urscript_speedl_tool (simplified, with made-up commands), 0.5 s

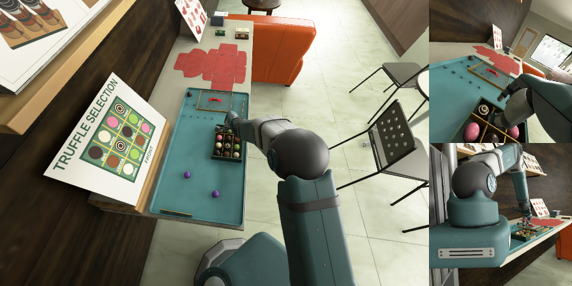R 54 717 548, -27 95 19, 15 -15 98, 19, tips 15 23 125, 15 71 126, 6 44 74. Base. Head 55 58. Camera 797, 0 85 53, 100 0 0

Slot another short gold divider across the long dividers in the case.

speedl(in_tool([0.045, 0.041, 0.018, -0.43, -0.17, -0.51]), a=5)
rq_move(203)
set_thumb([0.000, 0.000, 0.000])
set_index([0.000, 0.000, 0.000])
set_middle([0.000, 0.000, 0.000])
set_base([0.000, 0.000, 0.000])
set_head([0.00, 0.00])
